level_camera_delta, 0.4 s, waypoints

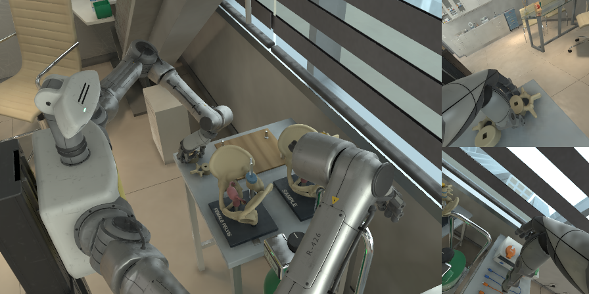R 219 653 554, 0 100 0, 93 0 37, 104, tips 9 -10 133, 25 112 135, 7 113 135, -11 113 131. L -184 1104 1282, -6 98 20, 95 0 30, 43, tips 14 -20 135, 26 -79 136, 7 -79 136, -11 -43 71. Base. Camera 1117, -4 64 77, 100 7 0

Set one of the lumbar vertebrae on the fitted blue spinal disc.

R500500500 L500500500500500500482t502481496i499509497m500506496r500500496 B500500500
